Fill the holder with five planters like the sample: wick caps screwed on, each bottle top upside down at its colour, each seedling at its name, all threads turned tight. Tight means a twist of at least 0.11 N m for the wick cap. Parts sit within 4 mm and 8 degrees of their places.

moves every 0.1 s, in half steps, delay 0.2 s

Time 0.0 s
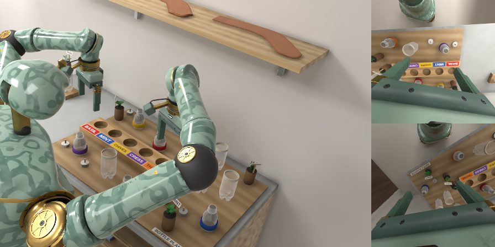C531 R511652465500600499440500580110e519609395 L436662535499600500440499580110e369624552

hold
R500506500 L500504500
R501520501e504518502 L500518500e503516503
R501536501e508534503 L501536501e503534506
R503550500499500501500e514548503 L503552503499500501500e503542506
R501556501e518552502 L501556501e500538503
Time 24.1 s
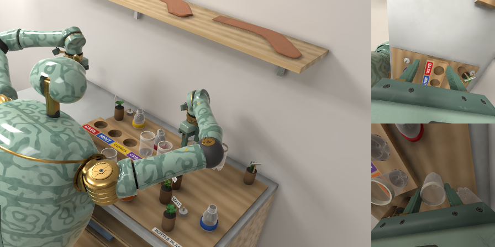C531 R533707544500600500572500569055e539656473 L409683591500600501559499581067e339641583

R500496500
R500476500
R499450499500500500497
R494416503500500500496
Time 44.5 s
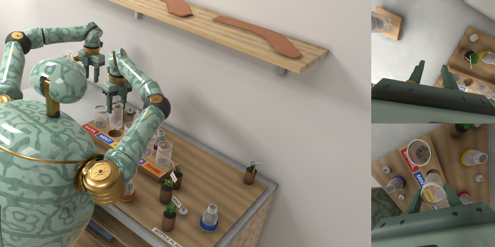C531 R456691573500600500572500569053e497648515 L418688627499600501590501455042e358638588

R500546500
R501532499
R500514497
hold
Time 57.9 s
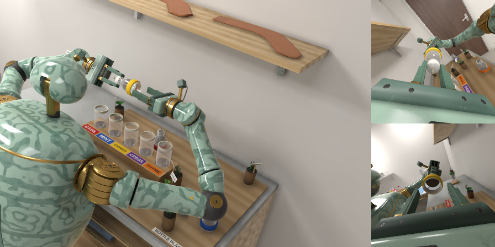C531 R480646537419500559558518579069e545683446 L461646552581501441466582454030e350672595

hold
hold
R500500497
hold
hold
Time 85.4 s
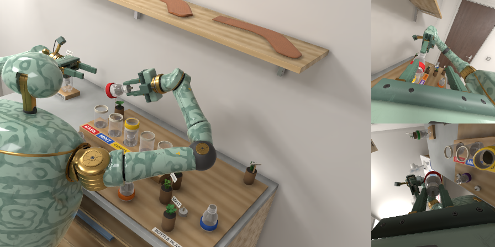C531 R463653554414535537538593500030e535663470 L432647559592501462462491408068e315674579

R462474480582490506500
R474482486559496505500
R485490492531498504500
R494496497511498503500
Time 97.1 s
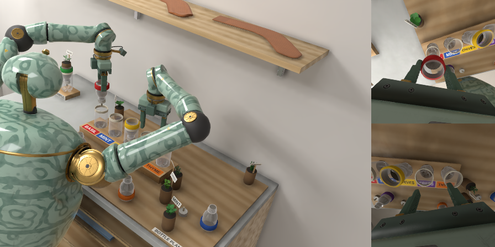C531 R494687540500600499594500467067e525636475 L438673587500600501538501408054e370623562

L499498499500500500497
L499498499500500500497
L499498499500500500497
R497498500 L499500499500500500497
L499498499500500500497
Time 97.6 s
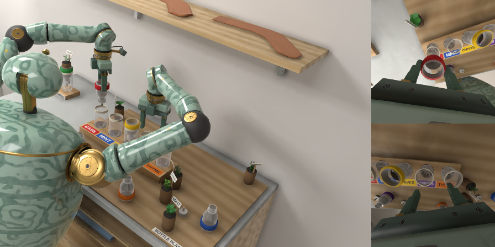C531 R494687540500600499594500467067e525636475 L438673587500600501538501408054e370623562

L500498500500500500497
L500498500500500500497
L500514500500500500497
L500536500500500500497
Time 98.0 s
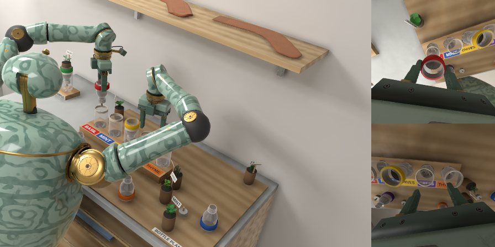C531 R494687540500600499594500467067e525636475 L438673588500600501538501408054e370623562

L499558501500500500497
L500574500
L499574499
L499562499
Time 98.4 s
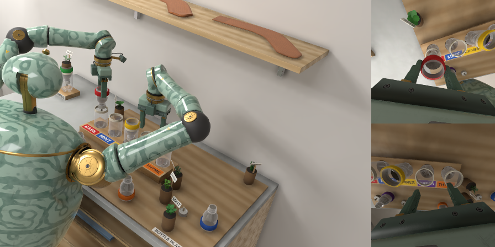C531 R494687540500600499594500467067e525636475 L438682588500600501538501408054e369625565

L499546499
L500538497
L500524500
L499510499500500500497
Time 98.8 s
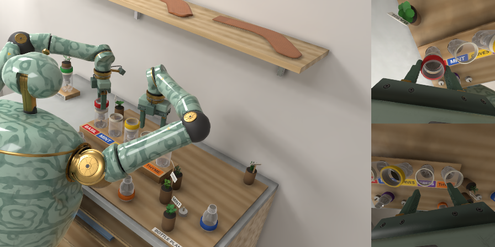C531 R494687540500600499594500467067e525636475 L438696588500600501538501407054e368632570

L499500499500500500497
hold
hold
hold
hold
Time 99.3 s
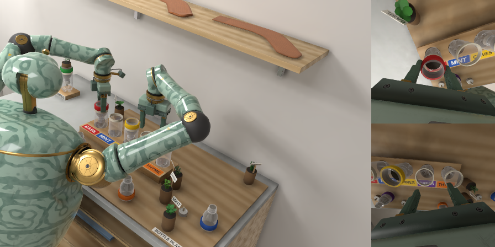C531 R494687540500600499594500467067e525636475 L438698588500600501538501407054e368633570

L500498500500500500515
hold
L499500499
hold
L499486499
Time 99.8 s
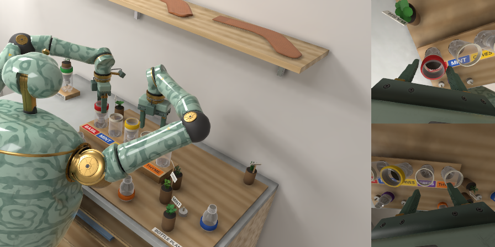C531 R494687540500600499594500467067e525636475 L438697588500600500538501407069e369633570

L499464499
L491448487500504500497
L473446465500510500500
L451472445500516500497
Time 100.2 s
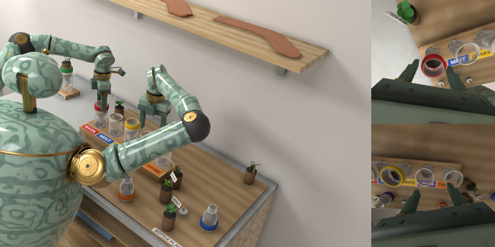C531 R494687540500600499594500467067e525636475 L438694588500600500538501407069e368631569

R499498499 L434520427500522500500
L426556416500526500497
L422566411500526500500
L425568411499526501497
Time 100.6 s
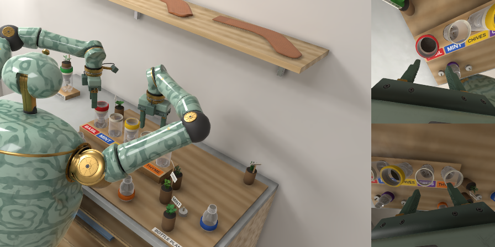C531 R494687540500600499594500467067e525636475 L429690577500600501527501404063e358626568

L428568417499524501500
L444566435499518501497
L466556461499512501500
L485540481499506501497
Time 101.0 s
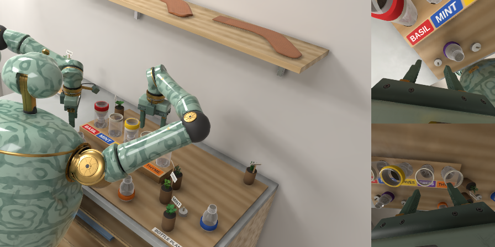C531 R494687540500600499594500467067e525636475 L414704559500600501509501400057e346629571

L495520494
L497504497500500500497
hold
L501498499500500500497
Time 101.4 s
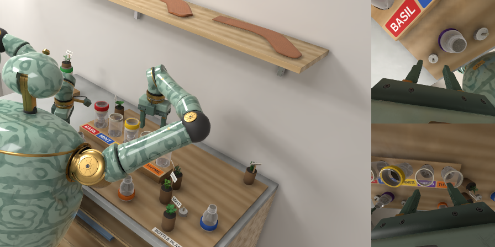C531 R494687540500600499594500467067e525636475 L409713554500600501503501400048e345632574

L501508499500500500495
L500522500e507506504
L499538499e515514508
L499552499e519522512
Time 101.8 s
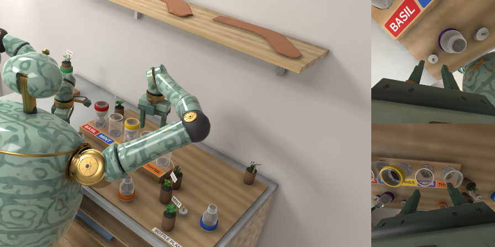C531 R494687540500600499594500467067e525636475 L409714553500600501503501400043e346633574

L500552500499500499500
L500542500
L499524499
L500510497
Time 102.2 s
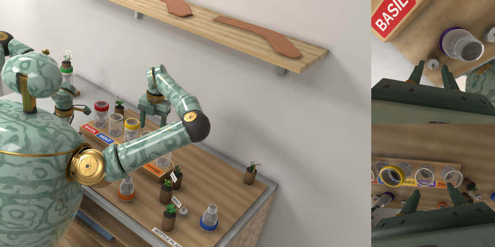C531 R494687540500600499594500467067e525636475 L409723553500600500503500400043e349636576

hold
L500498500
L499498501500500500494
hold
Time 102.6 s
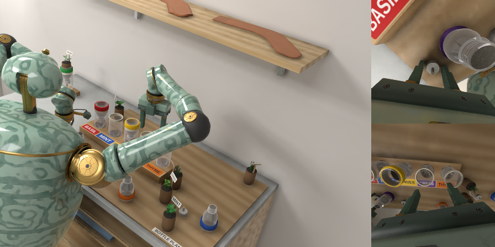C531 R494687540500600499594500467067e525636475 L409727553500600500503500400043e350638577

L499498499500500500494
hold
L499498499500500500494
L500500500
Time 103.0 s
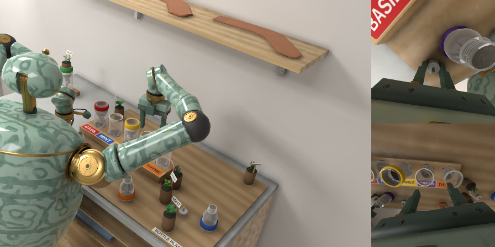C531 R494687540500600499594500467067e525636475 L409727553500600500503500400031e349638577

L500500500500500500494
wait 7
L500480500
L500456500
L500424497
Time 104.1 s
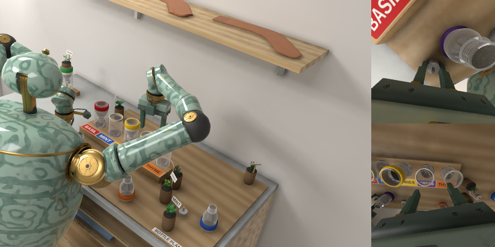C531 R494687540500600499594500467067e525636475 L409726553500600500503500400030e349638577

L500402497501494501500
L504400496501472501500
L513414493499448501500e493454469
L519444491499424501500
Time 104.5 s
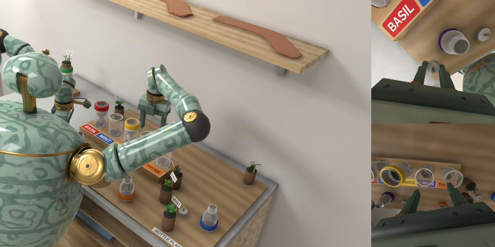C531 R494687540500600499594500467067e525636475 L409712554501600500505500400030e345631573

L523474489500408500500
L526490490500398500500
L526494490500398500500
L524496488500398500500
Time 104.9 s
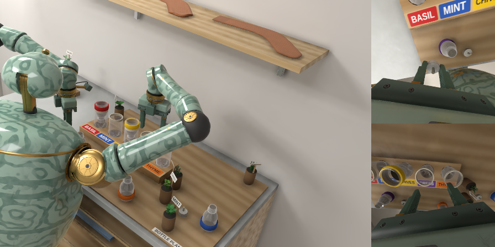C531 R494687540500600499594500467067e525636475 L413699552500600500554500416030e346624568

L524496488501398499500
L523496489500400500500e526484484
L523496489499400499500
L524496488500400500500
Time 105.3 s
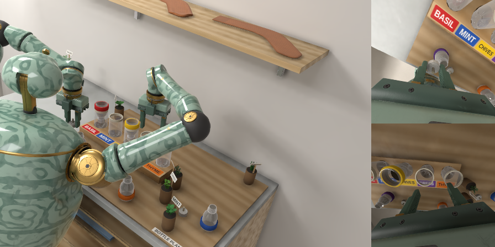C531 R494687540500600499594500467067e525636475 L419698550500600501597500475030e352622566

L523496489500404500500
L519496491500422500500
L513496493500446500500
L506498497500472500500
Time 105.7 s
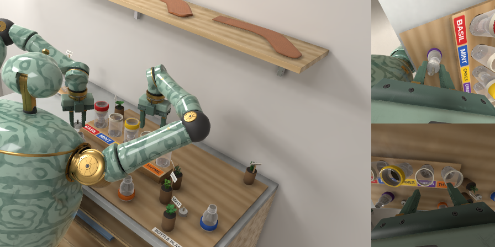C531 R494687540500600499594500467067e525636475 L424698548500600500589500546030e357619562

hold
L499500499500498500500
hold
hold
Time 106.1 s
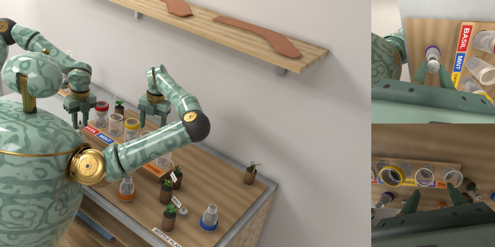C531 R494687540500600499594500467067e525636475 L425697547500600500574500567030e359618561

L499514499
L499530499
L499536499
L500530500500500497500
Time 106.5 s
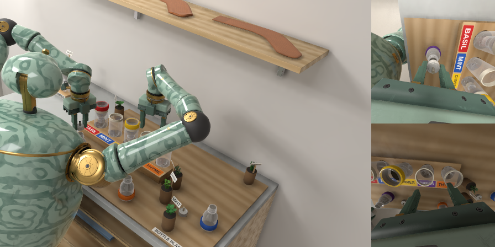C531 R494687540500600499594500467067e525636475 L425700547500600500574500567030e360618561

L499522499
L499516499
hold
hold
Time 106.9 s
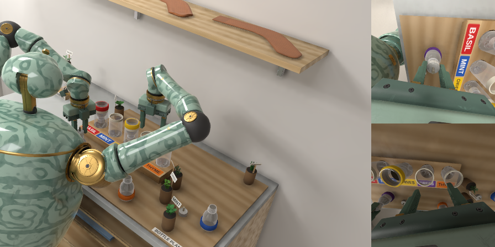C531 R494687540500600499594500467067e525636475 L425705547501600500574499567030e361621563

R500500500
hold
L500504500500504500500
L500504500500526500500
L499506499500552500500
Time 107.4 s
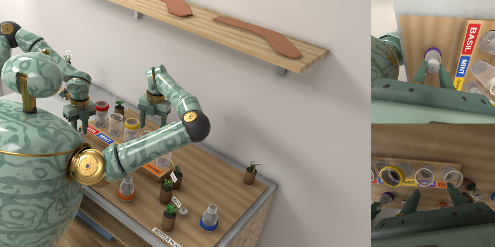C531 R494687540500600499594500467067e525636475 L425706547501600500574499567030e362621564

L499506499500580500500
L499506499500598500500e501512510
L499506499500606500500
L499506499500610500500
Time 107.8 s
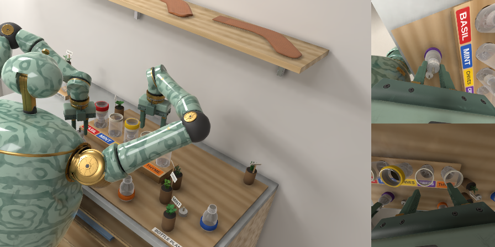C531 R494687540500600499594500467067e525636475 L425706547501600500596499529030e362622565

L499506499500608500500
L497506500500608500500
L497506500500608500500
L500506500500608500500e501506504
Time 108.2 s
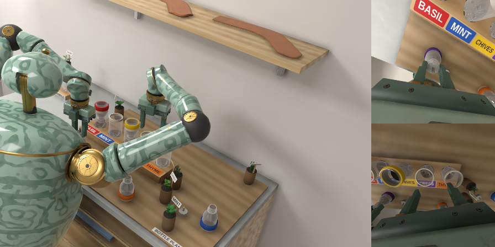C531 R494687540500600499594500467067e525636475 L425706547500600500588500453030e361625567

L500506500500610500500
L499506501500610500500
L499506501500608500500
L499506501501606499500
